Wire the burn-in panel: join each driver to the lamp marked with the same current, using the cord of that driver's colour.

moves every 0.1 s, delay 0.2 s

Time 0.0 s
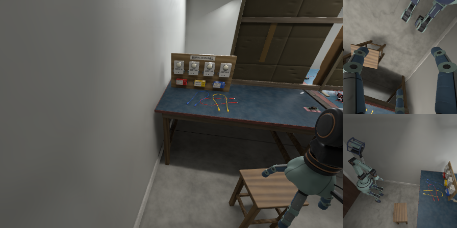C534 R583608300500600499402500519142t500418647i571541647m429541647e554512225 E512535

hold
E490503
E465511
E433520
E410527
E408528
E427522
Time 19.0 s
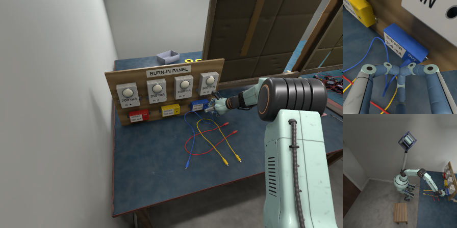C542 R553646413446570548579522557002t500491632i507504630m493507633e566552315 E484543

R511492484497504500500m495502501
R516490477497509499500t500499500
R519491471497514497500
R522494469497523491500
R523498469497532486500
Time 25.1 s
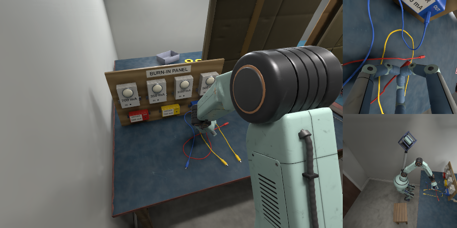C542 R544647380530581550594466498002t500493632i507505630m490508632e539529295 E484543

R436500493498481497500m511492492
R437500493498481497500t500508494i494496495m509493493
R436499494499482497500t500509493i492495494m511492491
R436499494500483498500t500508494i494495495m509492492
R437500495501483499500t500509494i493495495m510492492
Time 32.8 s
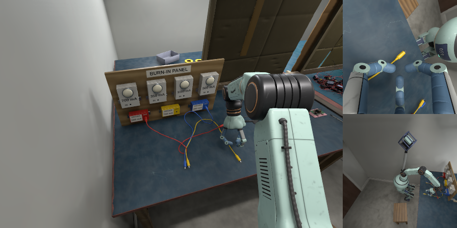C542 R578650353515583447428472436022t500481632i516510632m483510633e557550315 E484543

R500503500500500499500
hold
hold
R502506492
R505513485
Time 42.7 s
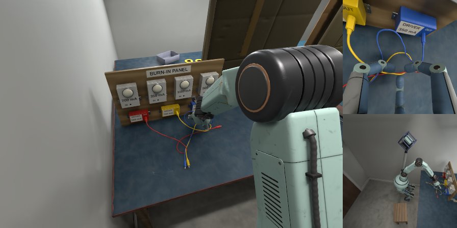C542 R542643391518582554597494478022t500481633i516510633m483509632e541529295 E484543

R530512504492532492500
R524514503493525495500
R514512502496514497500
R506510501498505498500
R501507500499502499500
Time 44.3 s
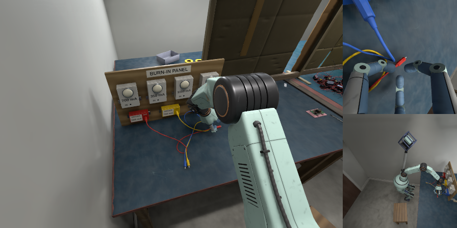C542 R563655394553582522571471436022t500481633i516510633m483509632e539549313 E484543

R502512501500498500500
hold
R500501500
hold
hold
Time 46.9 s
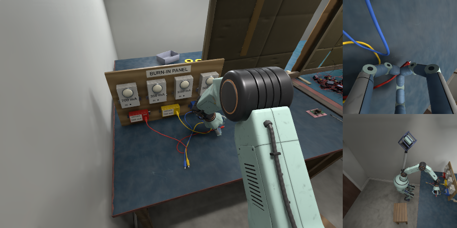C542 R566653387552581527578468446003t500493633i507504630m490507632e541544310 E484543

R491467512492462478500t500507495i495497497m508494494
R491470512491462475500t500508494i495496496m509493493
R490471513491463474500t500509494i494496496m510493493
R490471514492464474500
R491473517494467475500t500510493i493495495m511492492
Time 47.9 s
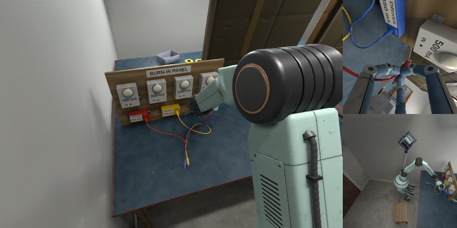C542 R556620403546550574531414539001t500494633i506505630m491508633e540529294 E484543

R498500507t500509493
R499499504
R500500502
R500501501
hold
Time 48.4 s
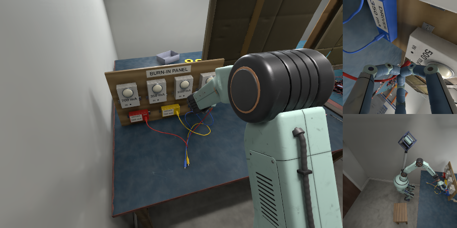C542 R555619408544547576528412539001t500494634i506505630m491508633e539531297 E484543

hold
hold
hold
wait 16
R499501501498497499500
R498501502496494499500
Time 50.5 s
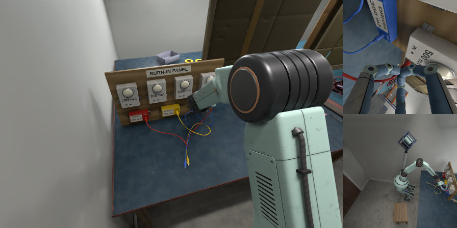C542 R555619408544547576528412538001t500494634i505505630m491508633e539531297 E484543

R498501503495494499500
R498502503496495499500
R498502504497496499500
R498501504498496500500
R498500504499498500500
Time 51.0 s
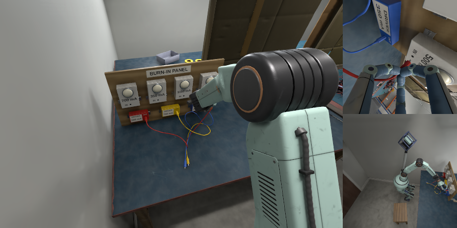C542 R553620410539552576522414547001t500494634i505505630m491508633e540531297 E484543

R499500505
R499500506
R498500506
R498500507t500510493i494494495m511491491
R498500508t500511492i493493494m512491490
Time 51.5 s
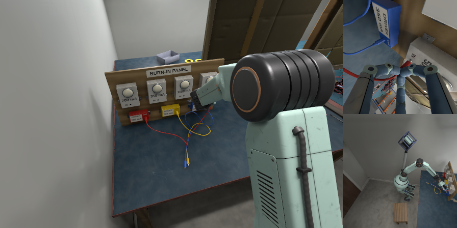C542 R553620412537553577521415548001t500493634i505505630m491508633e540532298 E484543

R498500508t500512491i491493493m514490488
R497500509t500513490i491493492
R498500508
R498500506
hold
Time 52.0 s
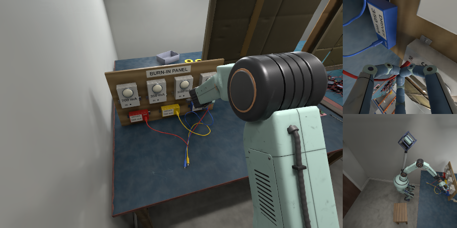C542 R552620415537553576521415548001t500493634i504505630m490507633e540533300 E484543

hold
R499501502
R500501498
R501501497
Rt500511492i493493494m512491489
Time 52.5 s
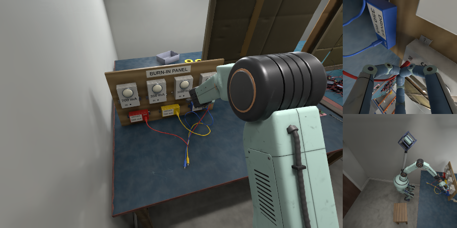C542 R552620414537553577521415548001t500493634i504505630m490507633e540533300 E484543

Rt500510493i494494495m511491491
Rt500511492i493493494m512490489
Rt500512491i491492492m514490488
Rt500513490m514489487
hold
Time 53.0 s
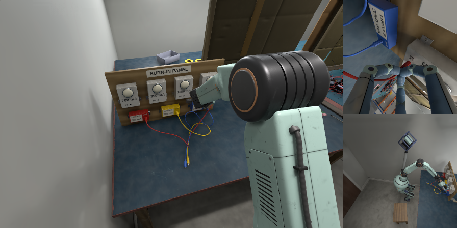C542 R552620414537553577521415548001t500494634i504505630m491508634e540532299 E484543

hold
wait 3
R500499499
R500499498t500509492i494494493m511491489
R501500497t500498497i503499499m502497495
R501499493t500487498i512504501m492502498
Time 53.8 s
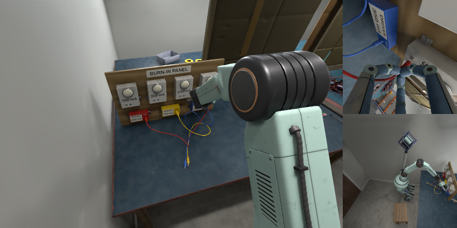C542 R552620413537553577521415548001t500494634i505505630m491508634e540532299 E484543

R499495482498499500500t500484500i514506503m489503500
R495492470497499500500t500486501m489505502
R489496457496500504500t500494501
R484502448496501509500t500499500m498501501
R480509444495504514500
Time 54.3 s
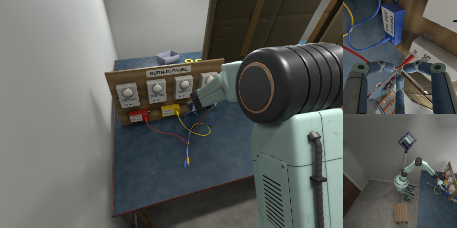C542 R551618403536555576521417551026t500478633i517510632m482510633e541528293 E484543

R476516444494506518500
R475521445494509521500
R474524445494511523500
R474524447493512523500
R473524447492513523500
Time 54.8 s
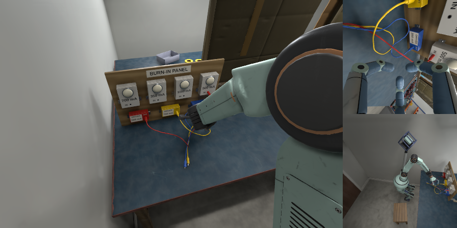C542 R539626373523571567551432554028t500478633i519511633m481511633e541517277 E484543

R473524446491513522500
R473524446491512520500
R475525449490510516500
R477525454489508512500
R481524464490506508500
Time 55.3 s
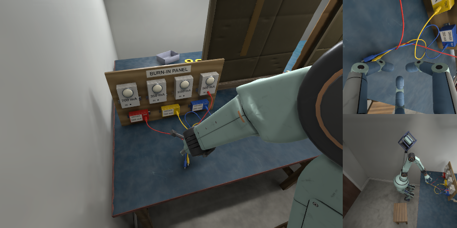C542 R522640340505586551584469545028t500478633i519511633m481511633e542513267 E484543

R485523472492503505500
R492518484494501502500
R497514494496500500500
R499509498497500500500
R499505499
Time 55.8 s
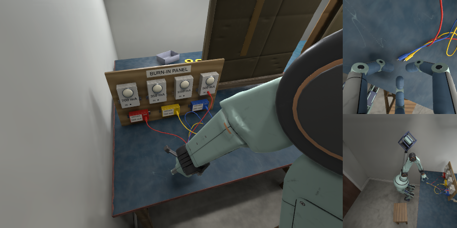C542 R516651328502592539588480543028t500478633i519511633m481511633e538515271 E484543

R500502500
R500501500
hold
hold
R499508504499503500500
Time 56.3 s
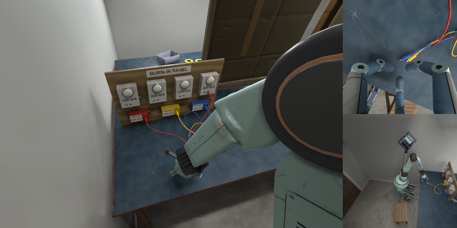C542 R516652327501593538588481543028t500478633i519511633m481511633e537516272 E484543

R498516509498505500500
R497520512498506500500
R497519513499507500500
R499513515501506500500
R501507516502504500500
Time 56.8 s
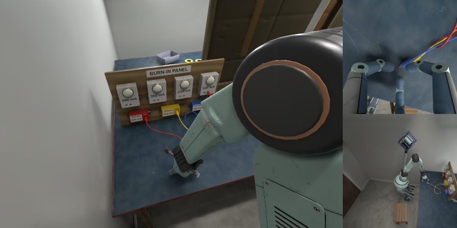C542 R515660332505594535592482535028t500478633i519511633m481511633e532522281 E484543

R502503513501503500500
R501500509501502500500
R500499505
hold
hold
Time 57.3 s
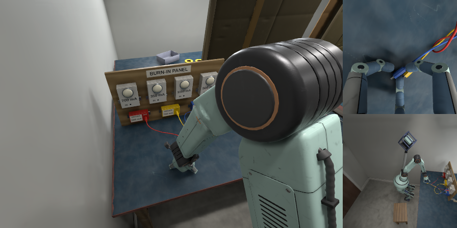C542 R515662338507593536594481530028t500478633i519511633m481511633e531524285 E484543

R500501501t500506500i496497500m505497500
R500501502
R500501502i495497500m505497499
R501501501t500504500i495497500m505497499
Rt500504500i495497500m505497500
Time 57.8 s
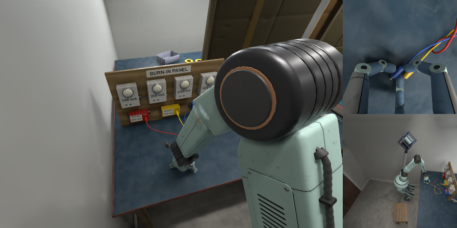C542 R515662338507593537594481530019t500483633i516509633m484509633e531525286 E484543

R500501500t500504500i495497500m505498500
Rt500499500i495497500m500500499
Rt500498499i497499500
Rt500503498i497499498m504497497
Rt500505497i496498496m507496496
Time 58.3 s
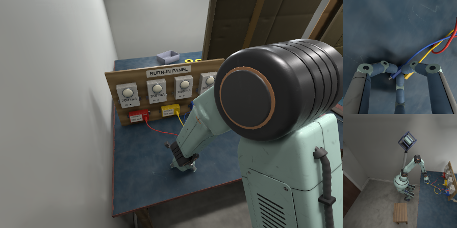C542 R515662339507593537594481530012t500485633i511506633m488508633e531525286 E484543

Ri496498497
Rt500505497m506495496
Rt500506497i497498499
Rm505494496
hold
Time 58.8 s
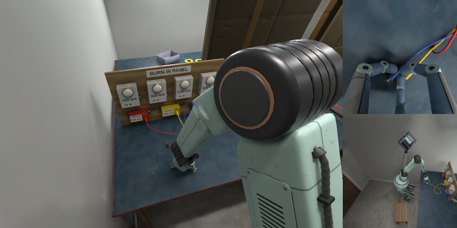C542 R516662339507593537594481530009t500486633i509505630m490508633e531525286 E484543

hold
R490498494
R479496487500501500500i498499500m505493495
R467496480501504501500t500506496
R461497476501508501500
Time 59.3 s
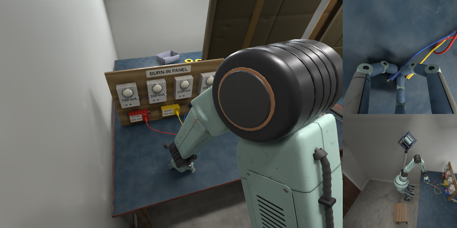C542 R512662337507593537594481530009t500486633i508505631m490508633e530525285 E484543

R460499475500509500500
R462501477499509500500
R469502481499507500500
R475503485499504500500
R482503489499502500500i499499500m505492495
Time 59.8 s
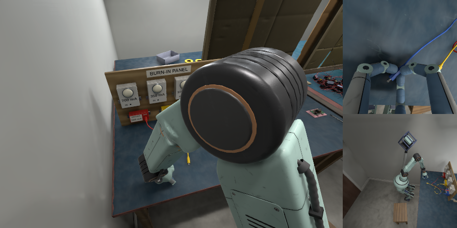C542 R493661324512593536597481516009t500486633i508505631m490508633e520525281 E484543

R488502493
R494501497
R499500499
hold
R500500500
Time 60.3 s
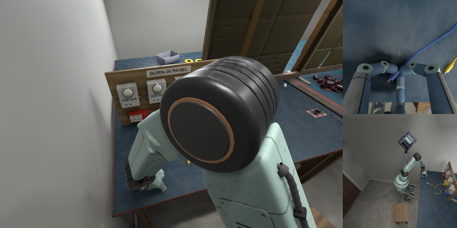C542 R486662320513593535597481513009t500486633i508505631m489508633e514527279 E484543

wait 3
Rt500505496i500500501m505494495
R500499500t500502498i500500501m502497498
R500498500t500499500i501500500m499500500
R500496500t500497500i503501499m497502500
R500489500501497502500t500495500i505503500m495503500
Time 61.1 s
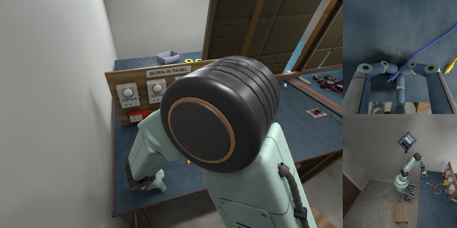C542 R486662320513593535597481514009t500486633i509505632m489508633e514527279 E484543

R501483500502492504500t500495500i507504501m495502500
R502484500500479505500t500498500m496501500
R502488501498466505500
R502490502499459504500i502501500
R502491502500456504500i501501500m500500499
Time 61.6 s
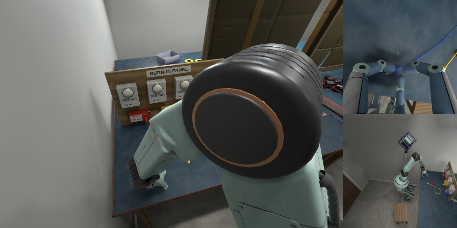C542 R486656320502593537595486529021t500480633i515508632m484510633e521522276 E484543

R502492502500455504500
R502493502501456504500
R502493503502456504500
R502494503503456504500
R501494504504456505500
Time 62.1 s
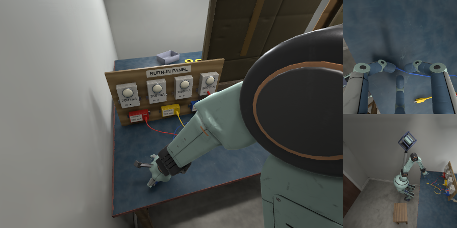C542 R486651320469592524544491589022t500481633i516509632m483510632e534518274 E484543

R501495505504456505500
R501495506504456504500
R501496506504456504500
R500498507503456505500
R500500508503456505500
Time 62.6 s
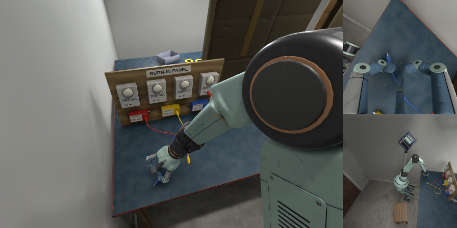C542 R486647322452588496463485592022t500481633i516509632m483510632e536520281 E484543

R500501508503456505500
R500502508502457504500
R499504507500461503500
R499506505499465503500
R499506503499471502500
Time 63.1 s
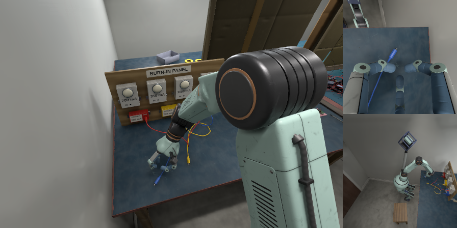C542 R487647325465584459407474526022t500481633i516509632m483510632e531533297 E484543

R499505502499477501500
R498506501499486500500
R499507500499494500500
R500505500
R500503500499500500500
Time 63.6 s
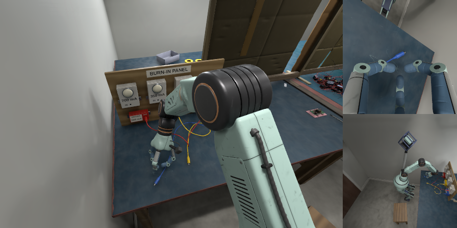C542 R487650327483583446405472486022t500481633i516509632m483510632e526540302 E484543

hold
R500501500500500500500
hold
hold
R502505491500505501500
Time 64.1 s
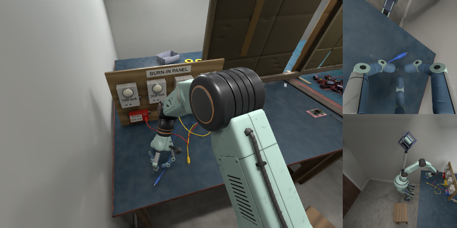C542 R487652326484582445405472485022t500481633i516509632m483510632e525542303 E484543

R503511483501509501500
R504516482501511500500
R503518486501510500500
R502517492500506500500
R500512497499502499500
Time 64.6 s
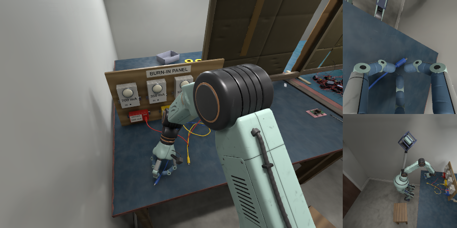C542 R488658320476582449404471499022t500481633i516509632m483510632e527539302 E484543

R499507500
hold
R500500500
hold
Rt500505499i496498500m504497500
R500501500t500505500
R500502500t500505500i496498500
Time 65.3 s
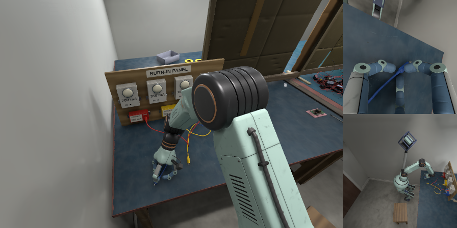C542 R488662319475582449404472501022t500481633i516509632m483510632e526541303 E484543

R500503500t500504500i496497500m504498500
R500503500t500504500i496497500m504498500
R500504500t500504500i500499500m504497500
Rt500504500m499500500
R500505499t500505500i499500500m499500500
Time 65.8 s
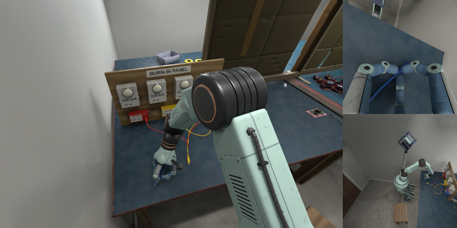C542 R488662319475582449404472501010t500489633i513507633m489507633e526541304 E484543

Rt500505500i499500500
Rt500501499i497498499m502498499
Rt500503497i494496497m505496497
Rm505495497
hold
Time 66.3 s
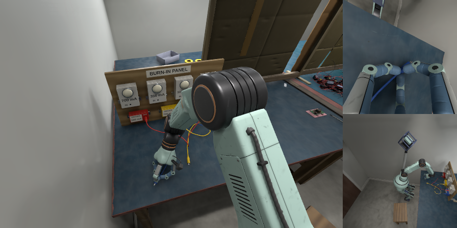C542 R488662319475582449404471501008t500493633i514508632m489508632e526542304 E484543

hold
R500489499501500500500
R500474501503504501500
R501463510505517499500i498499500m505495496
R502461520505531497500t500505497i498499500m506495496
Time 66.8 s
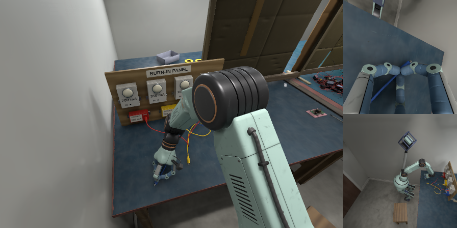C543 R488661319475583450404471501004t500492633i509505629m490507633e527540302 E484543

R502466528502539497500t500505496i498499499m507494495
R502473531499542498500t500506496i497498499m508494495
R502479531497544499500t500507495i496498498m508493494
R502483530496544500500m509493493
R502484530494544501500t500508494i495497497m510493492
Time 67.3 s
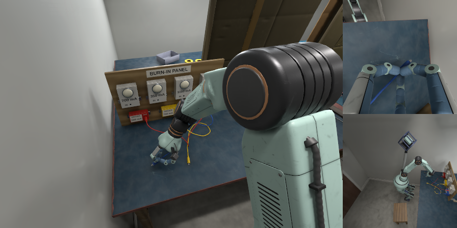C542 R488641333455586478423474558002t500492633i507504629m491507633e537525288 E484543

R501485531493543503500t500509494i495497496m510492491
R501486530492542505500i494496496m511492491
R501486530491543507500t500510493i494496495m511491490
R501485531491542508500i493495495m512490490
R501485532491541510500
